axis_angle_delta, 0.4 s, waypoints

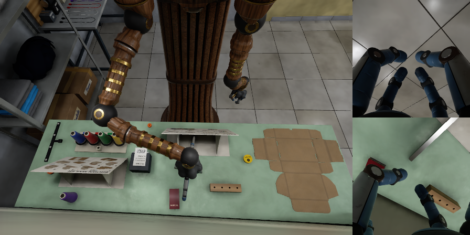R 621 -1 920, -1 0 -100, 13 99 0, 28, tips 0 -24 179, 146 0 157, 0 24 179, -146 0 157. L -178 442 425, 0 0 -100, 0 -100 0, 30, tips 0 24 178, 25 0 179, 0 -25 179, -25 0 179. Base. Camera 840 -4 1975, -46 -7 -89, -6 100 -5

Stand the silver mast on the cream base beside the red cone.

right position: -2.4 0.3 -7.4; rotation: 0.37 -0.92 -0.10 0.3; thumb: 0.0 -0.1 0.1; index: 0.0 0.0 0.0; middle: 0.0 0.1 0.1; ring: 0.0 0.0 0.0
left position: 0.0 0.0 0.0; gripper: 3.0; thumb: 0.0 0.1 0.0; index: 0.0 0.0 0.0; ring: 0.0 0.0 0.0
base: 0.0 0.0 0.0
